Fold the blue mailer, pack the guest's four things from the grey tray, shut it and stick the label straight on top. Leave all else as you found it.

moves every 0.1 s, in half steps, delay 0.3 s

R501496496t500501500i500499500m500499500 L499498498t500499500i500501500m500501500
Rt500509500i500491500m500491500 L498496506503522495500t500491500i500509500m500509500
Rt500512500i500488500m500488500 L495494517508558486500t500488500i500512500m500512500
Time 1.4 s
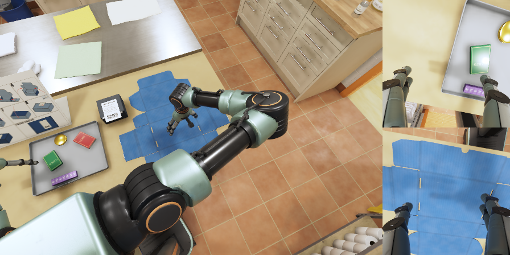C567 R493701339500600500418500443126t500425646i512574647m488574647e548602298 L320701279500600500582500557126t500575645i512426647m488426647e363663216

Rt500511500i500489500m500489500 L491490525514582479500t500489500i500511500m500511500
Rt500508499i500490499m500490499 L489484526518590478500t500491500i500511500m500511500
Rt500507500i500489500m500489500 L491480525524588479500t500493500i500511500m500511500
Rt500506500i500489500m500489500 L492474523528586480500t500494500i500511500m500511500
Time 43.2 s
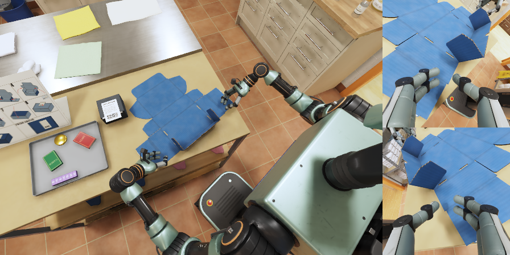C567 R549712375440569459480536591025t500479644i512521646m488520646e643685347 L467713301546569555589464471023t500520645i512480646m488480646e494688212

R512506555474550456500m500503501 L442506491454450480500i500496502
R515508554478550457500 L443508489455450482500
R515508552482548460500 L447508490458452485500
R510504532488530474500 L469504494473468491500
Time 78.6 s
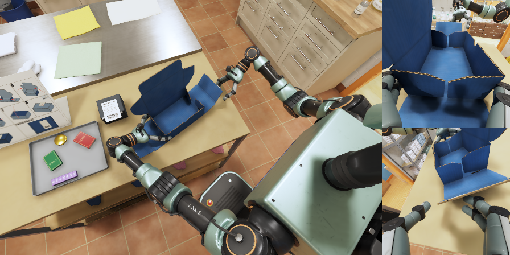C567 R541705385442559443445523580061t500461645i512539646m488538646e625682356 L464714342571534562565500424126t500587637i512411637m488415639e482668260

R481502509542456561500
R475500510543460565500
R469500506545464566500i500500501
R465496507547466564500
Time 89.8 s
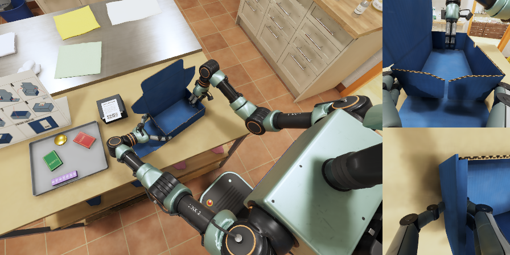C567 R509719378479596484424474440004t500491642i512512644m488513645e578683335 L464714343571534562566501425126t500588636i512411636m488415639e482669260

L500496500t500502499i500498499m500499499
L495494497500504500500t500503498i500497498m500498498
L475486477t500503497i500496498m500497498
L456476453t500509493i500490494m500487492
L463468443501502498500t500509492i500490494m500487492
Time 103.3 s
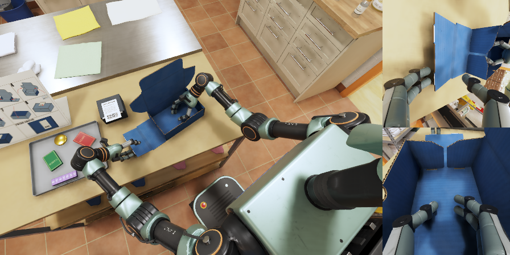C567 R484720360443571458438498579029t500476646i512523647m488522646e572681327 L435714311552575541559433546060t500539646i512462647m488463647e465677236

hold
hold
R502506501m500509503 L519504515
R502510499497498497500 L536504528
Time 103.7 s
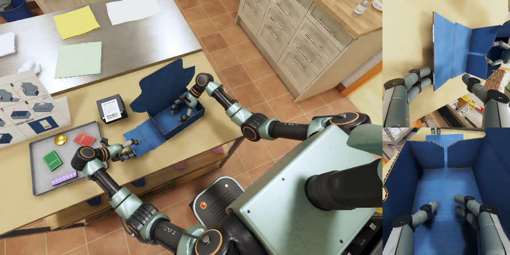C567 R485720360443571458438498579030t500476646i512523647m488523646e572681326 L435713311552574541559433546060t500539646i512462647m488463647e465677236

R502512499 L542486528505506503500
L539464516514516508500
L533456500531536514500
L526462486547552519500
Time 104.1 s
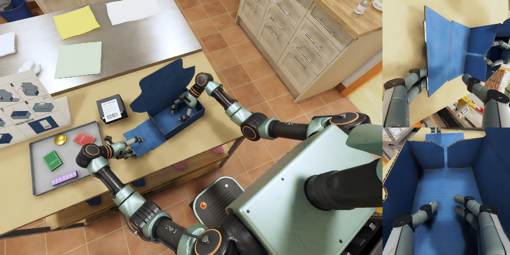C567 R485720360444571457438499578029t500476646i512523647m488523646e571680327 L440714315552574541559433545060t500539646i512462647m488462647e467678237

L520476478554558523500
L514488477555560525500i500502500
Rm500510504 L508496479555562525500i500503500
L505498483555562525500
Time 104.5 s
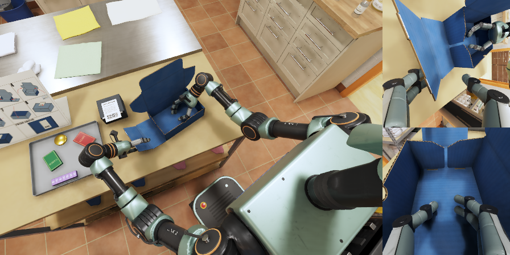C567 R485720360444571457438498578029t500476646i512523647m488523646e571680327 L446706314556570545575434509061t500539646i512460647m488462647e468681234

L501500488557558525500i500504500
L500502494559556526500
Rm500511503 L496504499559554526500i500504500
L493504504561554526500i500504499
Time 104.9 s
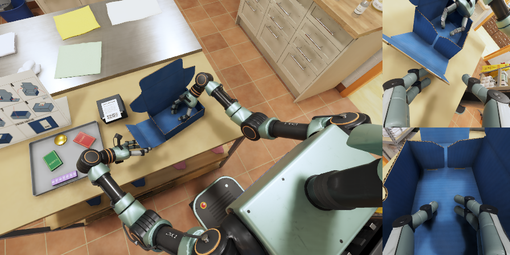C567 R485720360444571457438498578029t500476646i512523647m488522647e571680327 L448705310564562545576457451061t500539646i512460647m488462647e467680230

R502514499497500497500 L491504510563552527500i500504499
L493504517565548527500
Rm500512503 L496504524567544528500
L494502530570542531500
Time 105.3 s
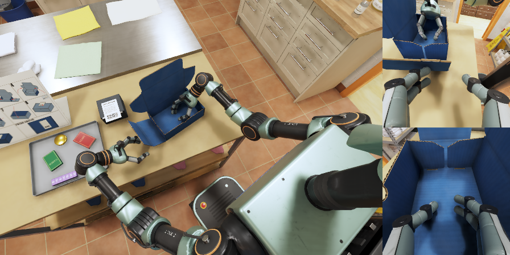C567 R485720360444571457438498578029t500476646i512523647m488522647e571680327 L446706310571555545553500415059t500539646i512463646m488462647e466679232

R503514497 L497500534572538533500i500499501
L500498539572532533500i500497501
Rm500513503 L503492544573528536500i500496501
L509488546571522537500i500495501
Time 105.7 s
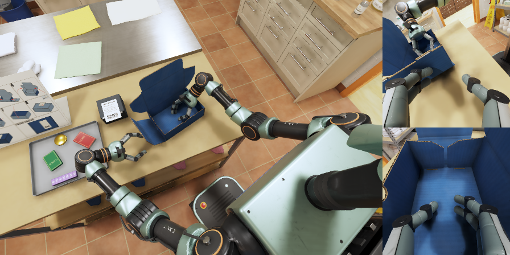C567 R485720360444571457438498578029t500476646i512523647m488522647e571680327 L445706315575547547520551416058t500539646i512466646m488462647e464676238

L520482549565516538500i500495501
Rm500513503 L530478549553514535500i500495501
L541478548532510529500i500496500
Rm500513503 L548482546512506524500i500496500
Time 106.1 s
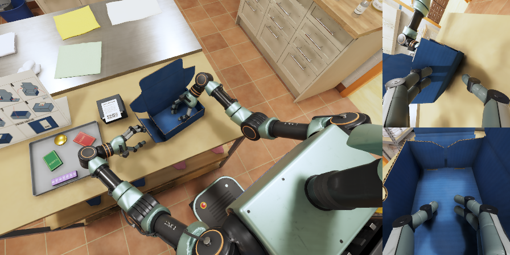C567 R485720360444571457438498578029t500476646i512523647m488522646e571680327 L446704324573539556489588453059t500539646i512464647m488462647e465675242

L549490542494502521500
L548498539484500523500
Rm500513503 L544506536473500530500
L541514532465500540500
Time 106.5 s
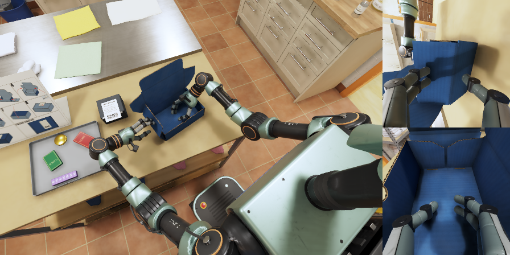C567 R485720360444571457438499578029t500476646i512523647m488523646e571680327 L455700334569543559468590472060t500539646i512461647m488462647e471679244

L532522527461500548500i500501500
L524532521459500547500i500502500
Rm500514503 L516542517465500538500
L513546514474500528500i500501500
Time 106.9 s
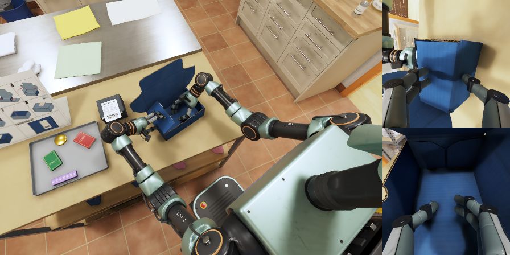C567 R485720360444571457438499578029t500476646i512523647m488523646e571680327 L463703341555569547447573456061t500539646i512459647m488462646e479682253

Rm500513503 L508534508485500517500t500494499i500502499m500504500
Lt500492499i500503500m500505500
hold
Lm500503500
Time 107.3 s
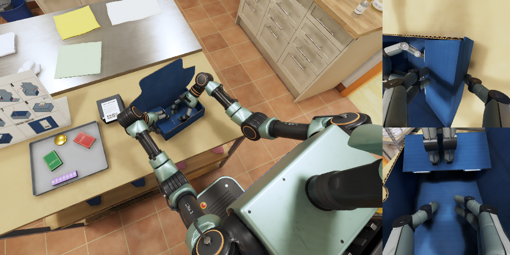C567 R485720360444571457438499578030t500476646i512523647m488523646e571680327 L465711343534589530432546442063t500542646i512460647m488462646e490680264

Lt500494500i500501500m500502500
Lt500496500i500500499m500501500
L503506503499500498500t500493500i500501500m500503500
L498508506496502501500
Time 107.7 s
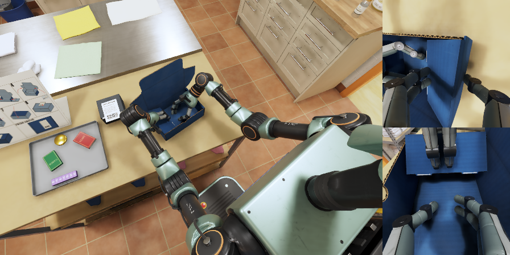C567 R485720360444571457438499578030t500476646i512523647m488523646e571680327 L465711343532590529431543442060t500540645i512463647m488463646e492680265

Rm500513504 L496512507495502505500
L497514505495502505500
L499514502495500505500i500501500
L500514500494500507500t500496500
L498514499494500507500
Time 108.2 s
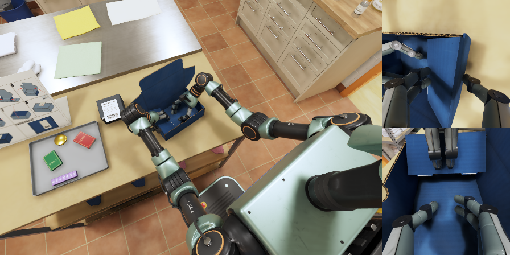C567 R485720360444571457438499578030t500476646i512523647m488523646e571680327 L465712344531591526430540441058t500538645i512463647m488464647e492679267

L497514497t500494499i500504499m500506499
L495512497495500503500
L495512495i500504499m500507499
Rm500514503 L495512495497500503500t500496500i500504500m500506500
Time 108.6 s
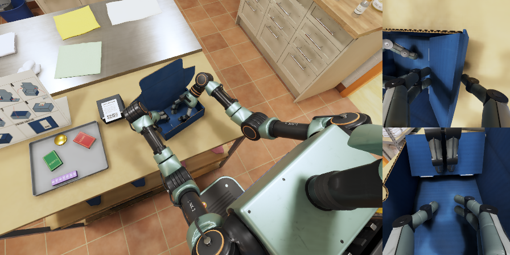C567 R485720360444571457438499578029t500476646i512523647m488523647e571680327 L464714344526594523428534439054t500536645i512464647m488465646e494679268

L493512494t500496500m500506500
L493508496500500500500t500495500i500504500
L493506494503500497500t500494500i500505500m500506500
L491506494506500493500t500494499i500505499m500507499
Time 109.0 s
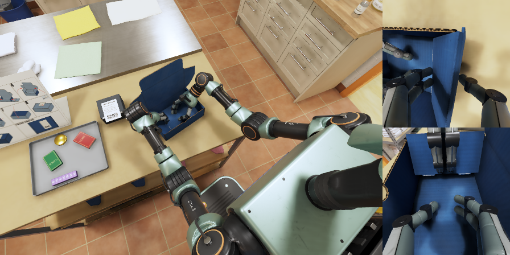C567 R485720360444570457438499578029t500476646i512523647m488523647e571680327 L463716343524595521428531439046t500531645i512468646m488469646e494679268

L491504494506500491500t500493499i500506500m500508499
L491500494507500489500t500493498i500507499m500510498
L491498494507500489500t500493498i500507499m500510498
L493498494506500493500t500492498i500508499m500510498
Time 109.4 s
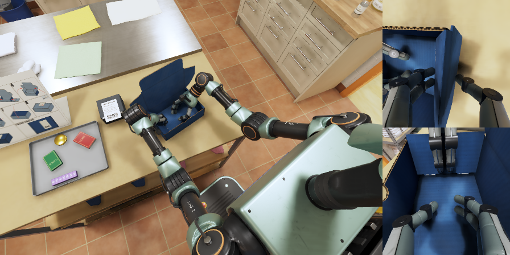C567 R485720360444570457438499578029t500476646i512523647m488523647e571680327 L462718342526594523428534439036t500525645i512472646m488472646e492680266

L495504497t500493499i500507499m500510498
L497508497497500505500t500493498i500508498m500511497
L498510499486500515500t500493498i500509498m500513497
L501510502479500524500t500493498i500510498m500514497
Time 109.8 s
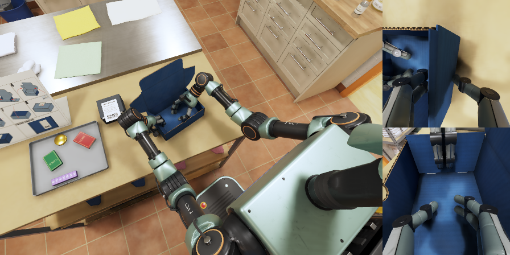C567 R485720360444570457438499578029t500476646i512523647m488523647e571680327 L461718341532591527431541441025t500519643i512477646m488477646e489681263

L503508503479500525500t500493498i500510498m500513497
L504508501485500519500t500491498i500509498m500512497
L500508500498500499500t500490497i500508498m500511497
L497508497513500483500t500488496i500508498m500511497
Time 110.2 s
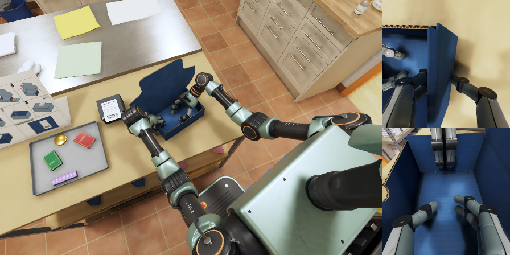C567 R485720360444570457438499578030t500476646i512523647m488524647e571680327 L461719341523595520427530438016t500515642i512481645m488481645e492680266

L495506497519500474500t500487495i500508497m500512496
L497506497522500473500i500510497m500514496
L497504497522500473500t500488495i500512495m500516494
Rm500513503 L499502498518500480500t500488495i500513495m500517494
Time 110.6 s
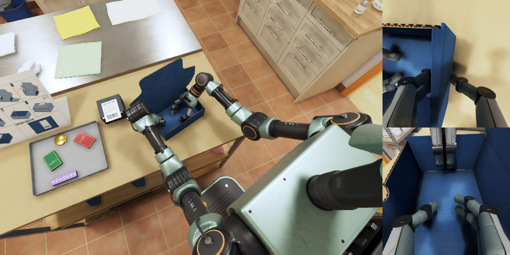C567 R485720360444570457438499578030t500476646i512523647m488523647e571680327 L460719341521596518426527438011t500513642i512485645m488484645e493680267

L504500501500500500500t500488495i500515494m500518492
L507500506485500519500
Rm500514503 L509500506476500527500t500487495i500516494m500519492
L509500506479500524500
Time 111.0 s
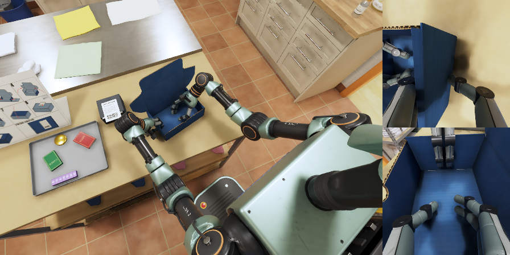C567 R485720360444571457438499578029t500476646i512523647m488523647e571680327 L460719340537588531433548443009t500510641i512484645m488484646e487681261

L507502506488500515500t500485493
hold
Lt500483492i500510496m500514494
hold
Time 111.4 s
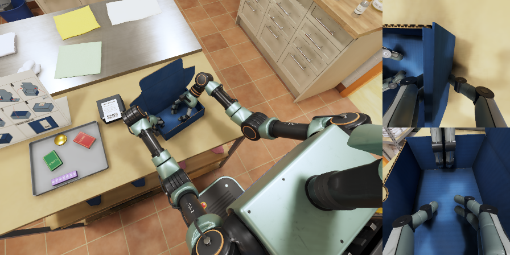C567 R485720360444571457438499578030t500476646i512523647m488523646e571680327 L460719340522596519427529438005t500511642i512488644m488488645e493680266

R502510501m500513503
R504490507496500501500
R509462515493500502500
R517428521492500508500m500505501 L504502501
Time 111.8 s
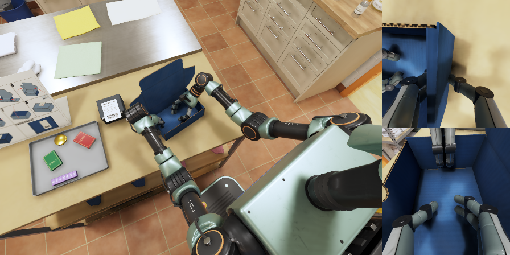C567 R485720360444571457438499578030t500476646i512523647m488523646e571680327 L460719340519597517426526438004t500510642i512490644m488489645e494680267

R527404522491500512500m500492498 Lt500483492i500513494m500516493
R533400517491500512500m500489498
R532404511486498515500m500490498
R531428494474490526500
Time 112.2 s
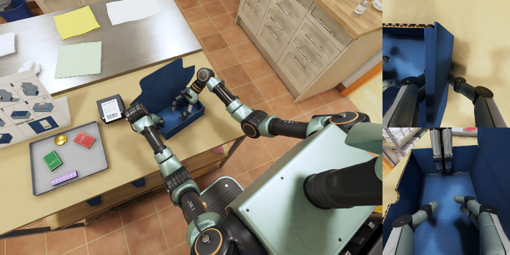C567 R486712363442568454438500579035t500476646i512523647m488535649e573680330 L460719341519597517426526438003t500509642i512489644m488489645e494680267

R529450475465480538500
R521472458460474541500
R503488449463474538500
R472506441477480523500
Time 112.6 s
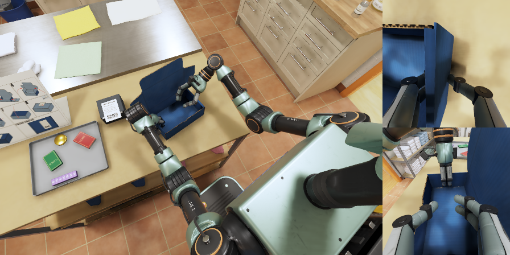C567 R492693365436554446436500577030t500476646i512523647m488524647e578679335 L460719341519597517426526438003t500509642i512489644m488488645e494680267

R445520436494484507500
R430526436503486497500
R431528440505488495500
R458518462
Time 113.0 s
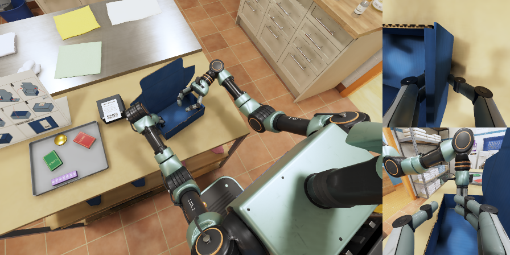C567 R493689355437523426424500565030t500476646i512523647m488524647e579680335 L460719341519597517426526438003t500509642i512489644m488488645e494680267

R487506486502498499500
hold
hold
hold
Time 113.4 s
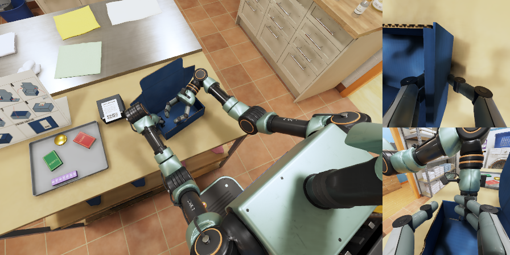C567 R480695343444525421419500558030t500476646i512523647m488524647e568675331 L460719341519597517426526438003t500509642i512489645m488488645e494680267

hold
hold
R502500499
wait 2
R502498499
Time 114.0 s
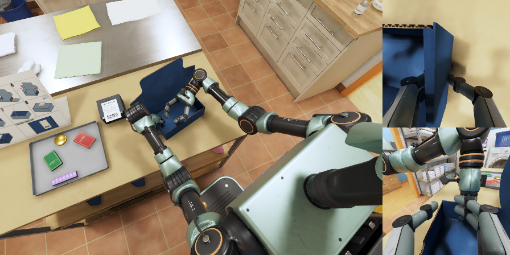C567 R480695343444526422419500558030t500476646i512523647m488524647e568675331 L460719341519597517426526438003t500509642i512489645m488488645e494680267

Lt500484492m500518492
Rt500496501i500504501m500504501
Rt500475503i500524503m500524503
Rt500448497i500553497m500552497
Rt500436485i500565487m500561489
Rt500446479i500556480m500550484
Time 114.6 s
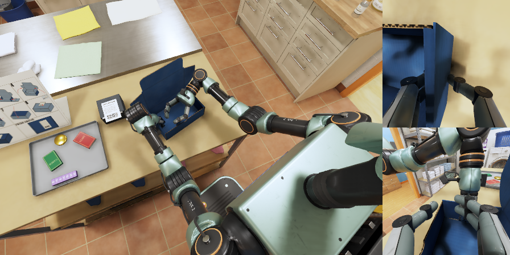C567 R480695343444526422419500558033t500474646i512525647m488525648e568675331 L460719341519597517426526438003t500509642i512489645m488488645e494680267

Rt500466481i500535482m500535482
Rt500484488i500517488m500520487
Rt500493495
Rt500495494
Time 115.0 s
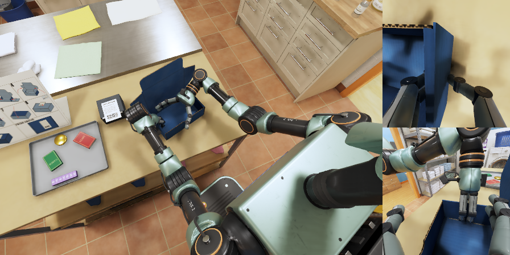C567 R480695343444526422419500558126t500409634i512591637m488587639e568675331 L460719341519597517426526438003t500509642i512489645m488488645e494680267

R501498498
R488502489t500498498
R474506474500498500500
R463508468
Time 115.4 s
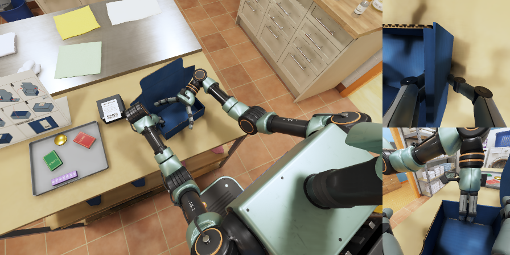C567 R480695343444526422419500558126t500399627i512600630m488602629e568675331 L460719341519597517426526438003t500509642i512489645m488488645e494680267

R463510468
R473516476
R485524486
R495530495
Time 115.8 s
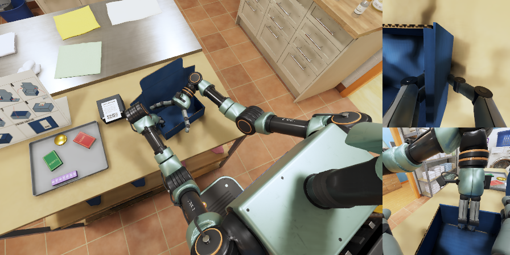C567 R474697339444526421418500558126t500398625i512600630m488602629e565673330 L460719341519597517426526438003t500509642i512489645m488488645e494680267

R501532496
R502534499502500499500
R504540499504500493500
R506538500
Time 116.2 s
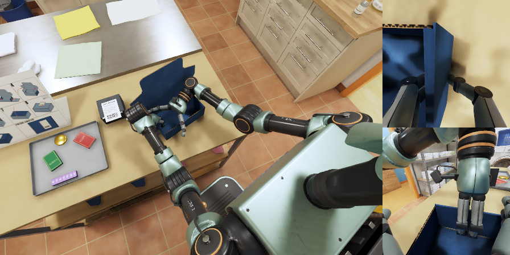C567 R471702336444525421418500557126t500398625i512600630m488602629e562670330 L460719341519597517426526438003t500509642i512489645m488488645e494680267

hold
hold
hold
L502502499499500498500
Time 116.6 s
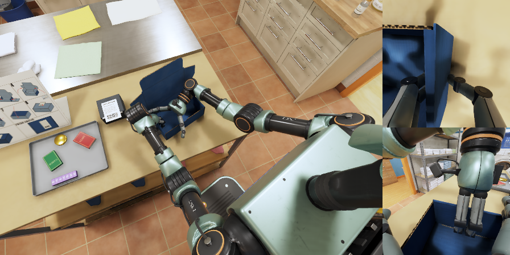C567 R470704336444528422418492556126t500398625i512600630m488603628e561669331 L460719341519597518426526438003t500509642i512488645m488488645e494680267

R509526498 L504502501498500499500t500488494i500512495m500517492
R511532499489502480500 L507502504492498506500t500492497i500508497m500513494
R510540501491502479500m500498501 L509502504489498510500t500495499i500505498m500511495
R512544501 L507502504499498498500t500498500i500503499m500509496
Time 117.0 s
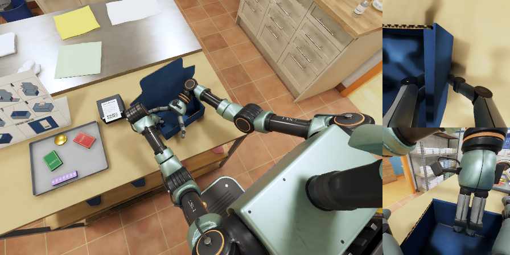C567 R470705336443529423418490556126t500398625i512600630m488603628e561669331 L460719341519597517426526438003t500509642i512488645m488488646e494679268

R513544499488502476500m500497502 L504502501507500487500t500499500i500502499m500507497
R513544497 L500504500503500495500t500499500i500501500m500505498
L502504501495500505500t500499500i500500499m500504498
L501504502t500499500i500499500
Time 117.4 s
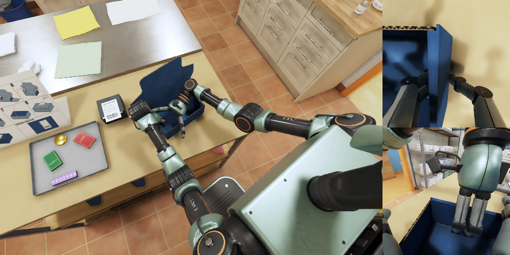C567 R470706337443531424418487556126t500398625i512600630m488603628e561668331 L461719341517597515427523436005t500511643i512488645m488489645e496679269

Lt500497499i500501500m500504499
R513538497 Lm500503499
Lt500497499
Lt500498500m500502500
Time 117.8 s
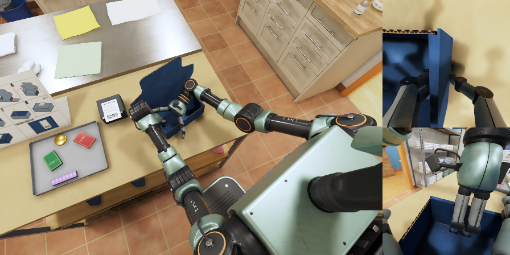C567 R470707337443532424418485555126t500398625i512600630m488603628e561668331 L462719341516598514426521436007t500512644i512488645m488489645e496679269

Lt500499500i500500499m500501500
Rt500501500 Lt500501500i500499500m500499500
Lt500502500i500497500m500498500
hold
Li500499500
Rt500499500 L495498505
Rt500498499m500497502 L495484503506500493500
L494466500512500487500
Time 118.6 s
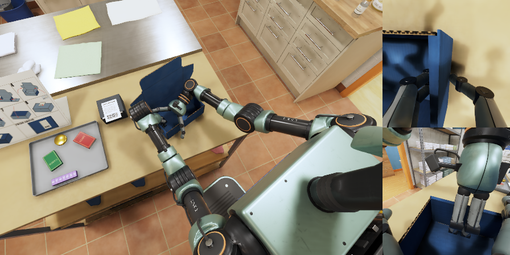C567 R470707337443532424418485555126t500399626i512600630m488603628e561668331 L462719341516598514426521436011t500514645i512486645m488487646e496679269

L492448498515500483500
L492438500513500483500
L493440502512500487500t500501500m500499500
L492454500509500488500i500499500m500499500
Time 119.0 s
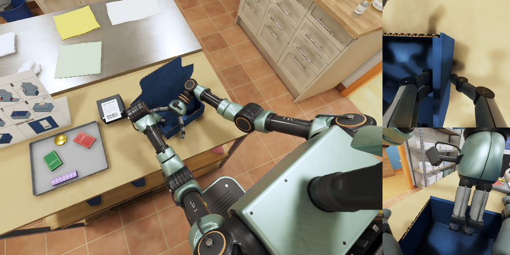C567 R470707337443532424418485555126t500398625i512600630m488603628e561668331 L462716341520596518427527437012t500515645i512486645m488486646e494679268

L483476493507500489500t500502500
L478498490504500491500i500498501m500498500
L483514493t500502500
L492520500t500502501i500498501m500498501
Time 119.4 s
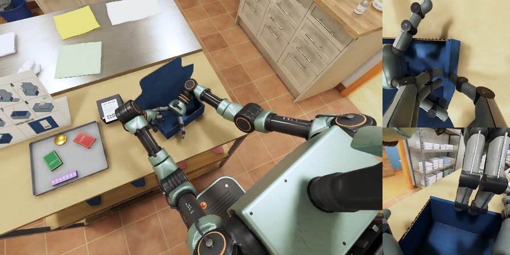C567 R470707337443532424418485555126t500398625i512600630m488602628e561668331 L462703340529592527431540440012t500515645i512486645m488486646e488678266

hold
hold
hold
hold
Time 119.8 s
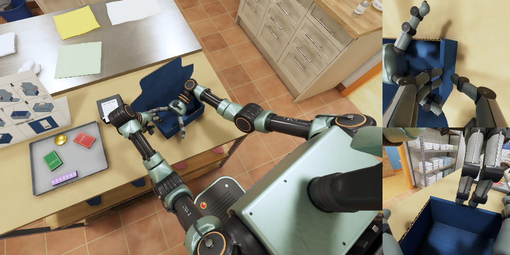C567 R470707337443532424418485555126t500398625i512600630m488602628e561668331 L459704338533590529432544441016t500517645i512484646m488484646e485678264

L497508505
L497516505m500499501
L497524505
L497530505m500498501
L497536505
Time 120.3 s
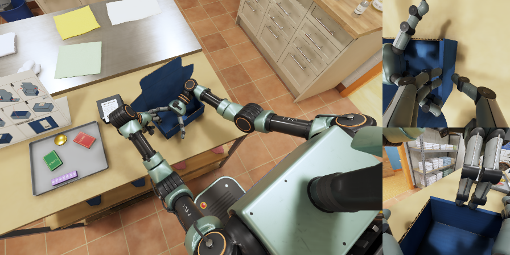C567 R470707337443532424418485555126t500398625i512600630m488603628e561668331 L459704338533590529432544441017t500518646i512484646m488484646e485679263

Rm500496503 Li500500501
hold
Li500501502
Rm500495504
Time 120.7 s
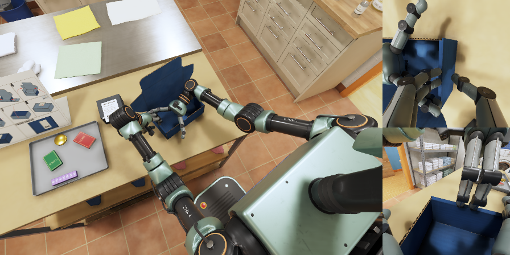C567 R470707336443532424418485556126t500398625i512600630m488603628e561668332 L459705338533589530432545442019t500518646i512482646m488483646e485679263

R511532499 L498526506t500505500i500495503m500494502
R509504498m500494504 L497502505496496499500t500513500i500485502m500484501
R510472501 L496472507496494499500t500521500i500475502m500474501
R520446511478500482500m500494504 L498436514507496489500t500522500i500468499m500469499
R535430524477498494500 L498412508518498480500i500483498m500484499
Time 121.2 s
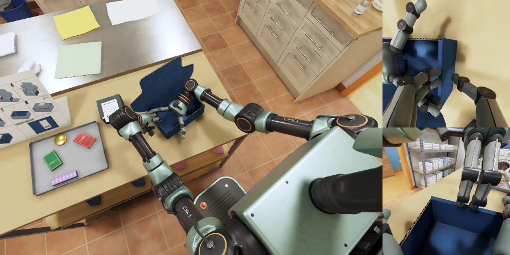C567 R470707336443532424418486556126t500398625i512600630m488604627e561669331 L459705338533589530432545442020t500519646i512482646m488482646e485679263

R561434543481500501500m500502498 L463436469510486486500i500495498m500495499
R587452564489506503500m500504497 L415474430492472498500m500503500
R596468577493510502500m500505497 L388498408483466508500i500503500
R596476581496512501500 L383500401483464510500
